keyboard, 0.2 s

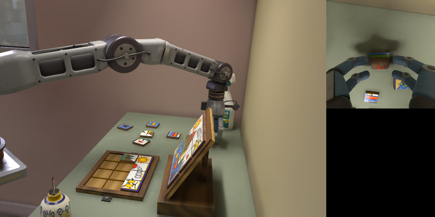R 208 440 1042, 0 100 0, -4 0 -100, 50, tips 18 -33 132, 18 33 132, -18 33 132, -18 -33 132. Base. Camera 1242, 1 31 95, 100 -4 0

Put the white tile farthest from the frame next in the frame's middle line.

> d2 f12 w1
